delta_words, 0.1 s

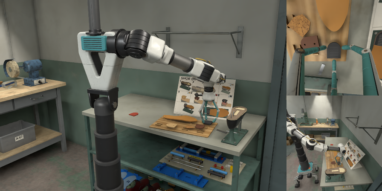R 416 664 1678, 1 100 -1, 85 -1 52, 62, tips 0 -38 199, 32 18 199, -32 18 199. Base. Camera 1501, -1 27 96, 100 3 0

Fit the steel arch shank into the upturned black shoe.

R open 7t500497500i504502501m497503501 B500500500
